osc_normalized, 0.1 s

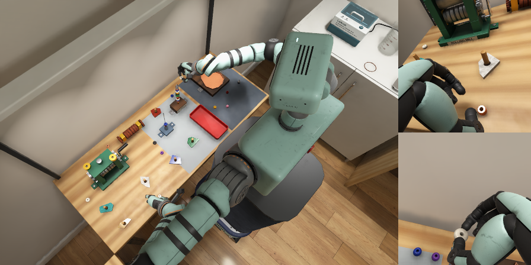R 528 -57 943, 12 39 -91, 95 -30 0, 6, tips 14 25 90, 15 51 92, 6 37 59. L 213 383 854, 21 -30 -93, -81 -58 0, 13, tips 14 -21 90, 14 -57 91, 5 -37 62. Base. Camera -21 432 1970, 26 -31 -91, -71 -70 3

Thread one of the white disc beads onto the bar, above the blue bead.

[-0.036, 0.064, 0.128, -0.002, -0.001, 0.054, 0.91, 0.000, 0.000, 0.000, 0.000, 0.000, 0.000, 0.000, 0.000, 0.000, 0.000, 0.000, 0.000, 0.000, 0.000, 0.000, 0.66, 0.000, 0.000, 0.000, 0.000, 0.000, 0.000, 0.000, 0.000, 0.000, 0.000, 0.000, 0.000]
